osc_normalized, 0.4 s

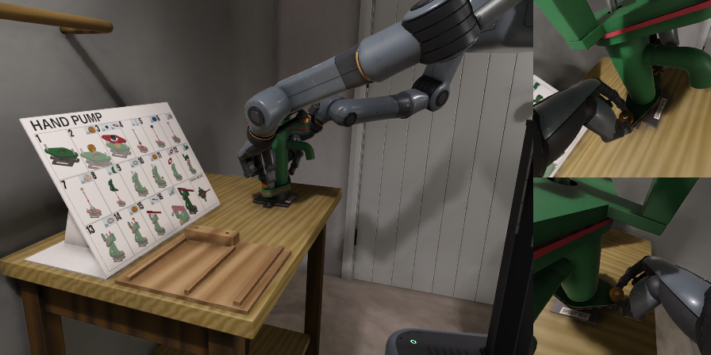R 562 -65 58, 3 33 -94, 93 -36 -9, 7, tips 13 31 122, 25 64 124, 6 45 64, -14 43 57. L 599 80 59, -21 -11 -97, -65 75 6, 10, tips 18 -28 123, 25 -64 125, 6 -45 64, -14 -43 56. Base. Camera 471 1016 326, 13 -96 -26, -99 -14 1

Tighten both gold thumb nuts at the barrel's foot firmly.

[-0.003, 0.008, 0.000, -0.009, 0.002, -0.111, 1.00, 0.012, 0.001, 0.003, 0.000, 0.000, 0.000, 0.000, 0.000, 0.000, 0.000, 0.000, 0.000, 0.004, -0.004, -0.001, 0.001, -0.004, -0.107, 1.00, 0.000, 0.000, 0.000, 0.000, 0.000, 0.000, 0.000, 0.000, 0.000, 0.000, 0.000, 0.000, 0.000, 0.000, 0.000]
